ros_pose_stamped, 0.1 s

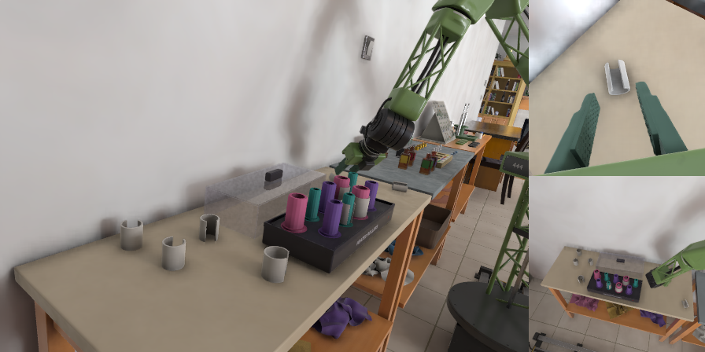R 846 -161 49, -1 -71 -71, -100 1 0, 44. Base. Camera 1486 743 332, -36 -89 -29, -93 34 11
pose: {position: {x: 0.8455, y: -0.1613, z: 0.0494}, orientation: {x: 0.649, y: -0.658, z: 0.269, w: 0.272}}
gripper: {position: 0.0445}
base: {forward: 0.0000, left: 0.0000, turn_left: 0.000}

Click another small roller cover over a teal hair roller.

pose: {position: {x: 0.8454, y: -0.1649, z: 0.0454}, orientation: {x: 0.649, y: -0.658, z: 0.269, w: 0.272}}
base: {forward: 0.0002, left: 0.0002, turn_left: 0.000}
